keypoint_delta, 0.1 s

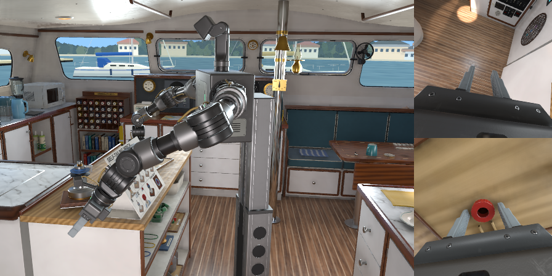R -401 683 2178, 0 100 0, 50 0 87, 64. L -379 516 1008, -64 77 -1, -1 0 100, 37. Camera 707, 0 23 97, 100 -1 0

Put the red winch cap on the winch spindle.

R500501500500500501500500501 L500500500500500500500500500
